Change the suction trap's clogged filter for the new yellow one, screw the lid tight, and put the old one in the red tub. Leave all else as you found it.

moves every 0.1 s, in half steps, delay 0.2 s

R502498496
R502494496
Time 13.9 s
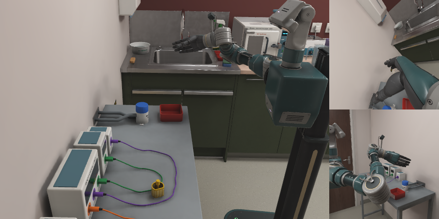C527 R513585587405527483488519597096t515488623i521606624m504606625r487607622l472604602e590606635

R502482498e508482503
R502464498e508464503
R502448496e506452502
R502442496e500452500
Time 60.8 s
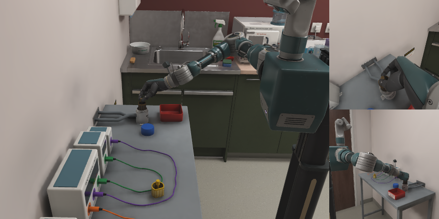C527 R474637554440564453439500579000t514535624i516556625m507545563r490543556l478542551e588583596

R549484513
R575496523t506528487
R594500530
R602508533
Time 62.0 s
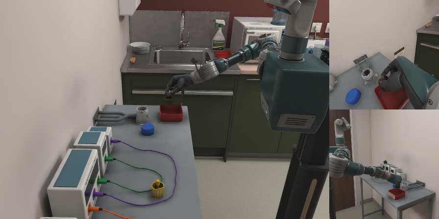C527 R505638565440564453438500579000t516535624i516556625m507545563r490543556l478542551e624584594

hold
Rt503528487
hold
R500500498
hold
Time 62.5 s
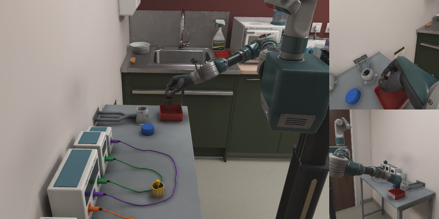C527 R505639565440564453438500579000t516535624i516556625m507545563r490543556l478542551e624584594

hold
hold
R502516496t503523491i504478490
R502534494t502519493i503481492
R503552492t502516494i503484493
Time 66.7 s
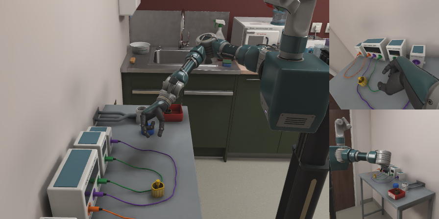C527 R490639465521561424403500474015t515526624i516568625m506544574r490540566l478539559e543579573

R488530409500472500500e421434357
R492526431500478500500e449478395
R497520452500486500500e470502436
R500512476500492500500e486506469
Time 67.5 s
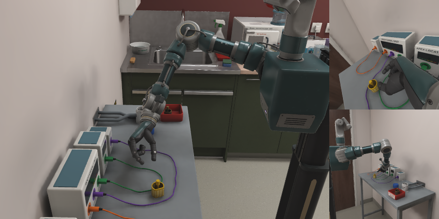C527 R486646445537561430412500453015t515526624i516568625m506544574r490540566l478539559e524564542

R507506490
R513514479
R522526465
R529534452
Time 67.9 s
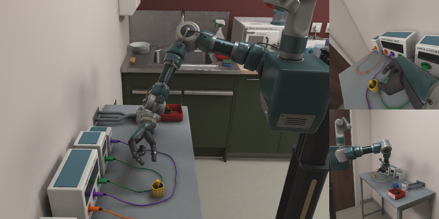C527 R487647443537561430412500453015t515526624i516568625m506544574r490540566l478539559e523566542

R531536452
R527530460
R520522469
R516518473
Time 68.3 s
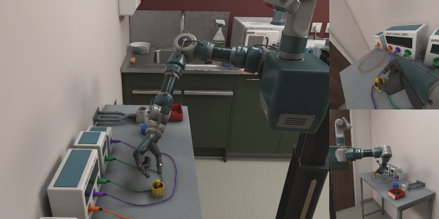C527 R492654434538561430412500453015t515526624i516568625m506544574r490540566l478539559e522580543

R511514481
hold
hold
hold
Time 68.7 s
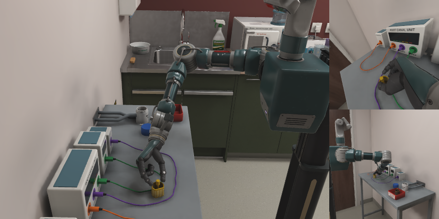C527 R494657431537561431412500453015t515526624i516568625m506544574r490540566l478539559e522588543

hold
hold
hold
R504500496
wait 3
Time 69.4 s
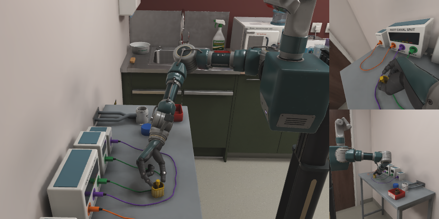C527 R494656431537561430412500453015t515526624i516568625m506544574r490540566l478539559e522588543

R502500498502502500500t500504500i500496500
R502500498502502498500
Rt500504500
R502498498500500500500t500504500i500496500
Ri500496500
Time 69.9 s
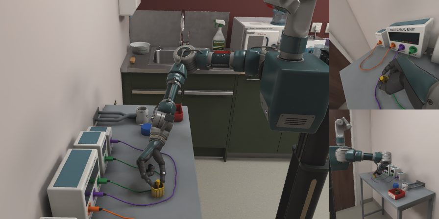C527 R494656431537562431412501453010t515529624i516565625m506544574r490540566l478539559e523588544

Rt500503500i500496500
Rt499503500i500496500
Rt499503500i500496500
R502500496500500502500t499504500i500496500
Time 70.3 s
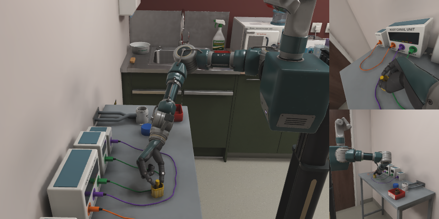C527 R494656431537562431412501453004t516533624i516561625m506544574r490540566l478539559e523588544

Rt500502499i500498499
Rt501507498i501493498m500500498r500500498l501501499
Rt501511496i502489496m500500497r500500497l501501497
Rt501512496i502488496m500500497
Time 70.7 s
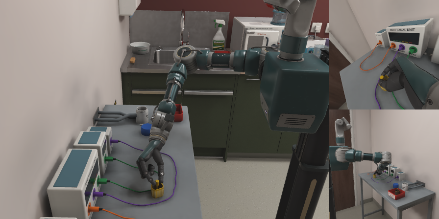C527 R494656431537562430412500453002t515534624i516559625m506544574r490540566l478539559e523589544

R504494500500502500500t501512496i502488496m500500497r500500497l501500497
R504480504500506500500m500500497r500500497
R505462510500512500500m500500497l500500498
R507444516500518500500m500500497r500500497l500500498
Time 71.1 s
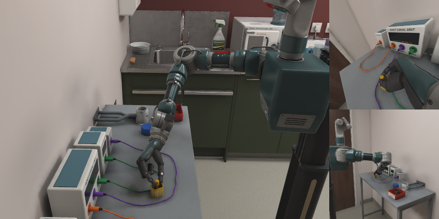C527 R494656431536562430411500454001t515535624i516558625m506544571r490540562l479540556e524591546

R506432526500526500500
R502422536500532500500m500500497r500501497l500501498
R501426548500538500500
R500442560500540500500m500500497r500501498l500501498
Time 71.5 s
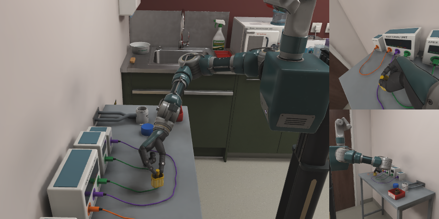C527 R494642436523562425404500471001t515535624i516558625m506544567r490540559l479540553e533603558

R501464572500540500500e549518551
R499480582500538500500m500501497r500501499l500501499e553512553
R499492586500538500500e557512554
R498498590500538500500e561514550
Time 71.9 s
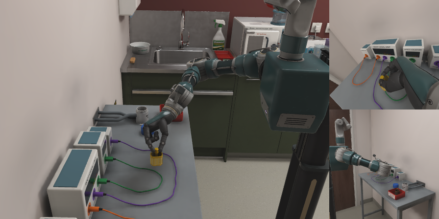C527 R493633449504562422400500495001t515535624i516558625m507544564r490541557l478541552e543607568

R498500590500540500500t502512497r499501499e559510546
R498502590500540500500e557504542
R498502590500538500500
R498500590500538500500
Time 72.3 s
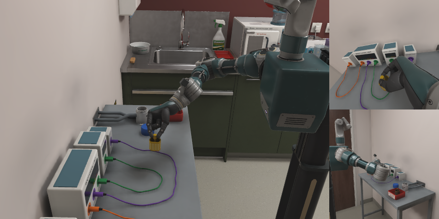C527 R492633468483562423402500522001t515535624i516558625m507545562r490542556l478542551e555609577

R498502590500538500500
R496502588500540500500e546490529
R496502590500540500500
R496500588500540500500
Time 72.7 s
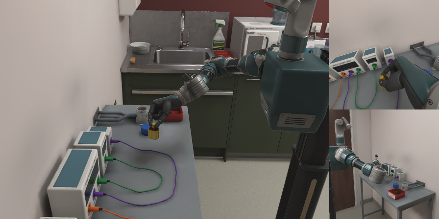C527 R490633487463561430412500547001t515536624i516558625m507545562r490542556l478542551e565609584

R496500590502540500500
R496500588502540500500
R496500588500540500500e531482518
R496500588500538500500
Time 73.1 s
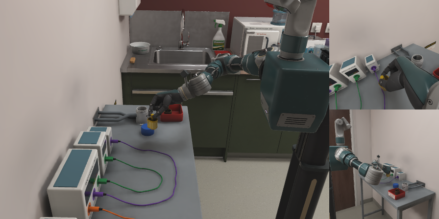C527 R488633506445562444429500570001t515536624i516558625m507545562r490542556l478542551e573607588

R494500590500538500500
R496500588500540500500
R494500588500540500500
R494500588502540500500
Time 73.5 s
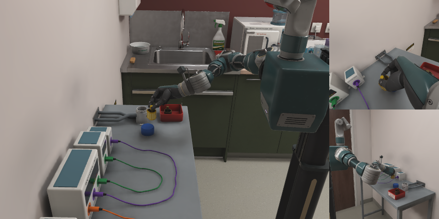C527 R487633525432561460450500586001t515536624i516558625m507545562r490542556l478542551e578604590

R495500584502538500500e510488507
R495500578500536500500
R496498566500530500500
R497498552500524500500
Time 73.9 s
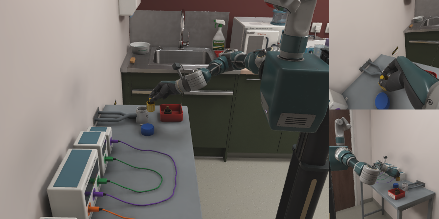C527 R485634544424562480475500597001t515536624i516558625m507545562r490542556l478542551e580602591

R500498532500516500500
R501500512
R502500500
hold
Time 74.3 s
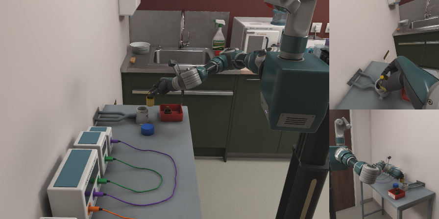C527 R484634554422562491489501599001t515536624i516558625m507545562r490542556l478542551e581602592

hold
R482500497502496500500
R464502496502494500500
R454504495500492500500
R458506495500492500500
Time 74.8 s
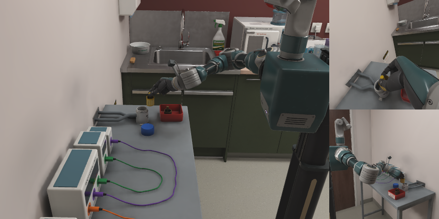C527 R481634554422562490487500599001t515536624i516558625m507545562r490542556l478542551e579603591

R476508496500494500500
R492512497
R502516498
R502518498e500498500
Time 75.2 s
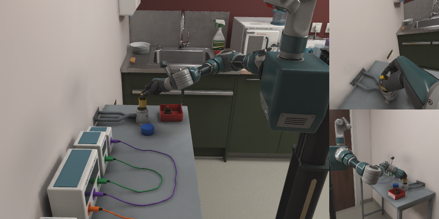C527 R475636554423562487483500599001t515536624i516558625m507545562r490542556l478542551e577605590

R502520498
R502520498
R502526496
R502528498
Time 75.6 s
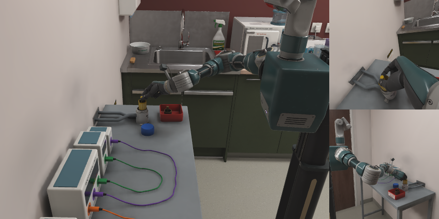C527 R475640554422562487484500599001t515536624i516558625m507545562r490542556l478542551e576605590

R500532498
R502532498
R502528498
R502522498
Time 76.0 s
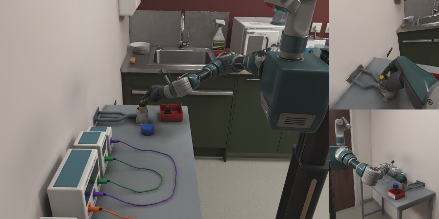C527 R475646554423562487483500599001t515536624i516558625m507545562r490542556l478542551e577608589

hold
hold
R502500496
hold
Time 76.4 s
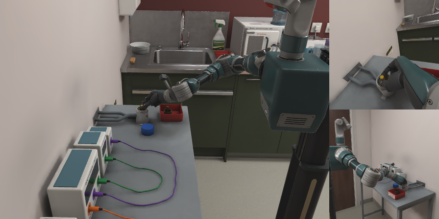C527 R475650554422562487483500599001t515536624i516558625m507545562r490542556l478542551e577609588

hold
R502500498500498500500t501506498i501494498
Rt499500500i500499500
Rt500499500i500501500
R502498498t500499500i500502500
R508492499502500496500t500498500i500502500
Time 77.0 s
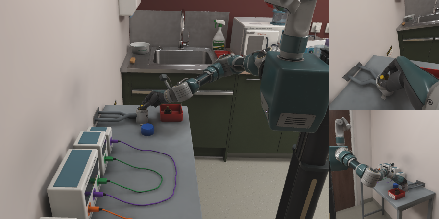C527 R475650554423562486483500598003t515534625i516559626m507545562r490542556l478542551e577609588

R516482501503498492500t500497500i500503500
R528468504503496488500t500493500i499507500m500499504r500500503l501498502
R538460504503494484500r500499504l501498503
R546452505505492480500m500499508r501497504l501498506
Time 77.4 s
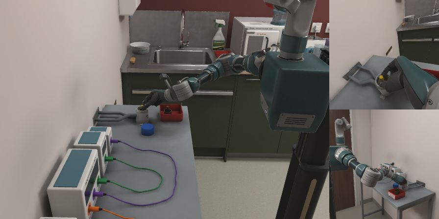C527 R477648554425565486482500598007t515532625i516562626m507545563r490542556l478542551e579606590

R548450505505490478500m500500505r500499505
R540456505505492480500m500501504r500500504l500499503
R530466504503494486500m500500502r500500504l500500502
R516482501m500500502r500500502l500500502
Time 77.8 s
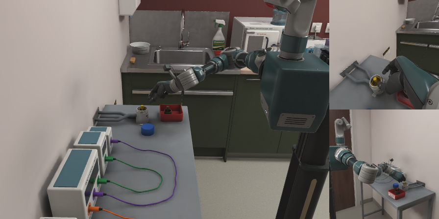C527 R486639555435575484476500597014t515527625i515568626m507544570r490540562l479539557e584598593

Rm500500502r500500502
R502500496500500498500m500500502
hold
Rm499500501
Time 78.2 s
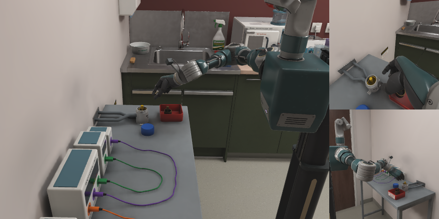C527 R489636556439578484475500597015t515526625i515568626m507544572r490540565l478539559e586597594

hold
Rt500499500i500502500m500500501
Rt499491502i500511502m500500512
Rt499477502i502524502m499514536
Rt500468499i506531499m497537547
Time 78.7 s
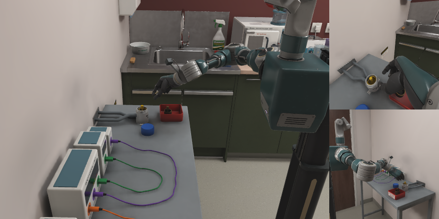C527 R489636556440578484475500597016t515526625i515569626m506544574r490541566l478539559e586597594

Rt501471497i506524497m499553536
Ri506514496m502548515
Rm502528502
Rm502513499
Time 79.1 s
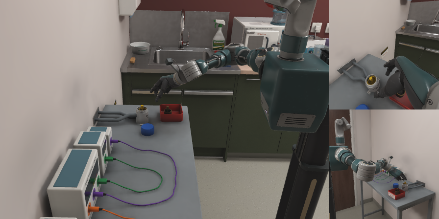C527 R489636556440578484475500597092t515490624i521602626m505594626r490541566l478539559e586597594

hold
hold
hold
hold
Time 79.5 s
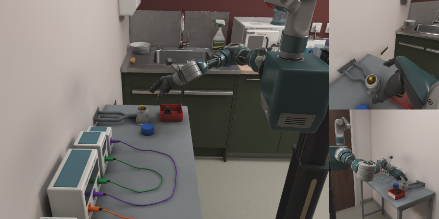C527 R489636556440578484475500597096t515488623i523602626m507607625r490541566l478539559e586597594

hold
Rt500502501i501502500m500498501
R499498492502496496500t500510502i501497500m500493501
R497498484505492490500t500509501i501490500m500488500
R494498476505488484500t500512501i500490500m500489500
R490498467507484480500i500497500m500496500e466500492
R488500461510482477500t500503501
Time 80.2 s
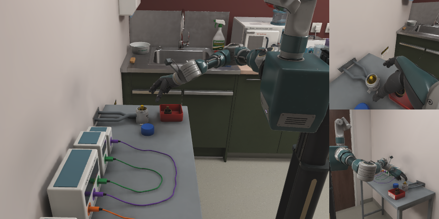C527 R489636554444581483471500596085t515495624i524594626m507597625r490541566l478539559e583597593

R487502457512480473500t500497500i500499500m500498500
R487506455512478471500t499492498i500499500m500498500
R487508453514478473500t500498499i500498500m500497500
R487512453516478473500t500500499
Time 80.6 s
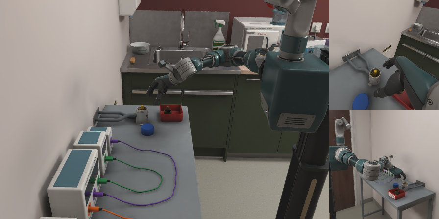C527 R486637547461590483459500591079t515499626i524593626m507594626r490541566l478539559e573599590

R485518451516478473500t500502500
R485524449516478475500t500503500
R487530449518478475500
R489534453517480479500e448506465
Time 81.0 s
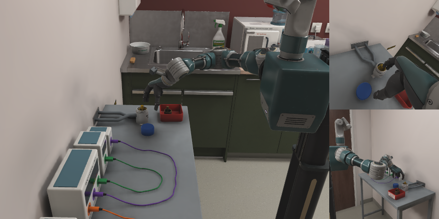C527 R484641538481597488445500584078t515498625i524592626m506592626r490541566l478539559e560601584

R489536459515484481500t500498500i500501500
R492530469511488487500t500503500i500499500m500497500
R496524476509490491500t500500499i500500499m500499500
Rt500502500
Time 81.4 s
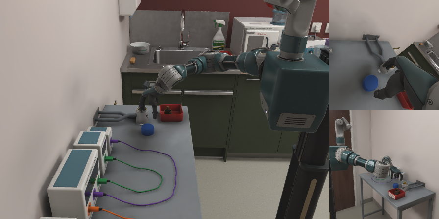C527 R482649529498600498434500575076t515500625i524592626m506591626r490541566l478539559e550603576

R500504494t500502500i500499500m500499500
Rt500501500i500500501m500501500
hold
hold
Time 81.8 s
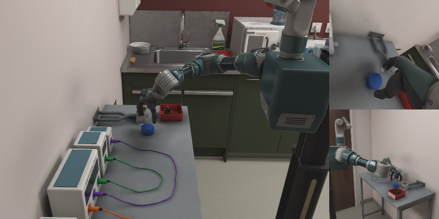C527 R481650528500600500432500574073t515503625i524591626m506590626r490541566l478539559e549604575

R502512496t500502500i500498500m500498500
R500528498
R500544498
R498548498t500502500i500501500
R500546498t500507500i500499500m500497499r500500499l501500499
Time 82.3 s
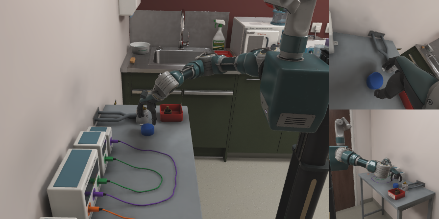C527 R481654528500600500432500574070t515504625i524590626m506589626r490541566l478539559e550606575

R500536498t500499500i500502500m500500499r500500501l501500500
R500528498t500504500i500499500m500497500r500499500
R500522498t500497500m500501501r500500501l500500501
R500514498i500498499m500501500
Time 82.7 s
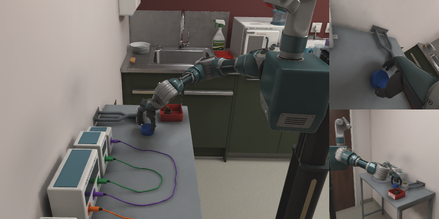C527 R481663528500600500432500574067t515507625i524590626m506588625r490540566l479539559e550609574

hold
hold
hold
hold
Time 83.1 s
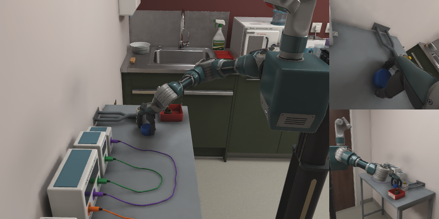C527 R481665528500600500432500574068t515505625i524588625m506589625r490540566l479539560e550610573

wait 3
R502498498500502500500t500504499i500494500m500495500
hold
R500498498t500504500i500494500m500495500
Rt500506500i500494500m500495500
Ri500495500m500495500
Ri500495500m500495500
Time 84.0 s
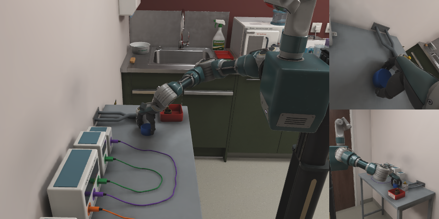C527 R480665528500600500433500574057t515510624i524581625m506582625r490540566l479539560e550610573

Rt500504500i500498500m500499500
Rt500513499i499495500m500496499r500500497l500500498
R502498498500498500500t501522497i499491499m500492498l501500497
Rt501523497i499490499m500490498r500500497
Rt502523497i499487499m500488498r500500497l501501497
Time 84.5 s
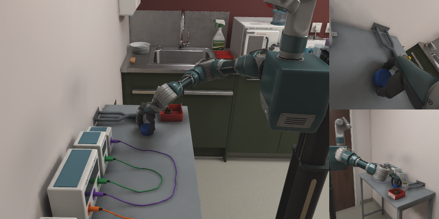C527 R480665528500600500433500574053t515512624i524579625m506581625r490540565l479539559e550610573

Rr500500497
Rr500500497l500500498
R502494498500496500500t502523496i499488498r500500497l500500498e500490504
R502484500502490500500
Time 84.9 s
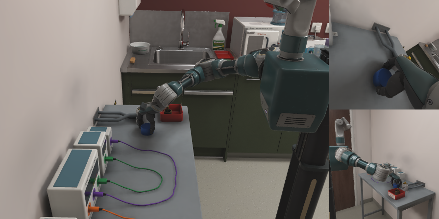C527 R480665528500600500432500574052t515513624i524579626m507580625r490540561l479540555e550610573

R502468502502482500500r500501497l500501498
R502454502500474500500
R500442504500466500500
R500436504500460500500r500501499l500501499
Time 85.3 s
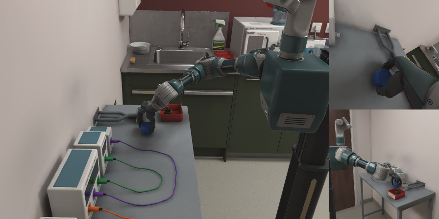C527 R480661528500600501426500567052t515513624i524578626m507580625r490541558l479540553e552606576

R500434506500460500500
R499438508500460500500
R497446514500458500500t503523496r499501499l500501499
R495458522500458502500e540466531
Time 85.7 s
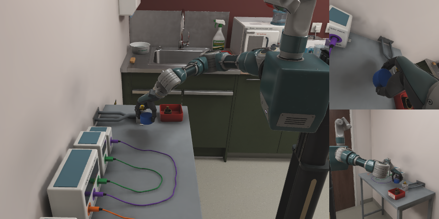C527 R480649530500600500411500546052t515513624i524578626m507580625r490542557l478541552e557599582

R492470530500458502500
R492480536500460500500
R489486541500460500500
R489492545500458500500
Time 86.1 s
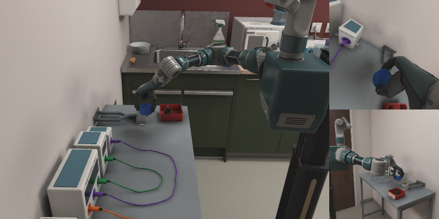C527 R478641535500600500402500518052t516513624i524578626m507580625r490542556l478542551e565594588

R487496547500458500500
R487498547500458502500
R487500545500460502500
R491502542500464500500
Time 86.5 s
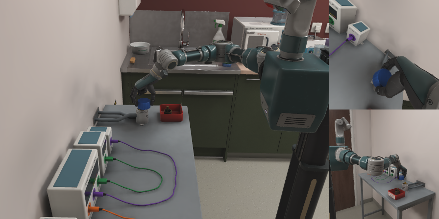C527 R476640544500600500401500489052t516513624i524578626m507580625r490542556l478542551e571592591

R492500536500470500500
R494498526500478502500
R497498514500476502500
R502500504502464500500
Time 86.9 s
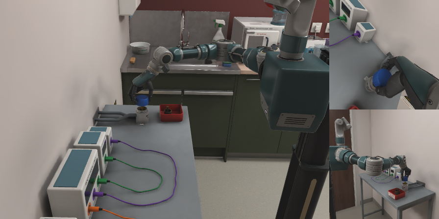C527 R473640553500600499406499465052t516513624i524578626m507580625r490542556l478542551e573592591

R502500498502444500500
R500500498502424500500
R500498498500410500500e446512474
R502498496500402500500
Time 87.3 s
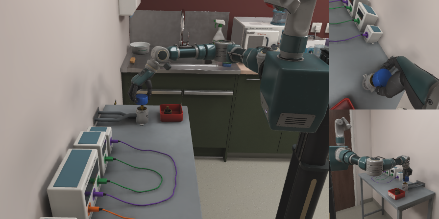C527 R473641554500600500425500434052t516513624i524578626m507580625r490542556l478542551e569593590

R502496496500400502500
R502498496502400502500
R502498496502400502500e408490438
R502498496502400500500
